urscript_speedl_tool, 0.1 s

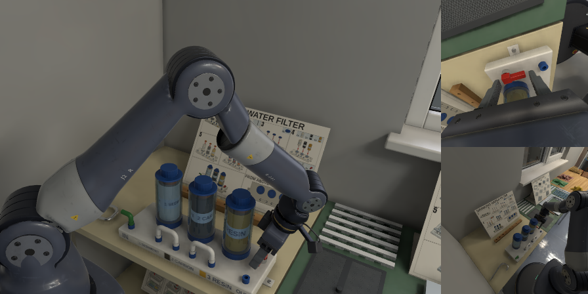R 133 623 669, -31 94 16, -49 -1 -87, 62. Base. Camera 686, 3 45 89, 100 -6 0

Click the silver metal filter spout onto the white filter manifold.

speedl(in_tool([-0.062, 0.000, -0.184, 0.00, 0.00, 0.00]), a=5)
rq_move(111)
set_base([0.000, 0.000, 0.00])
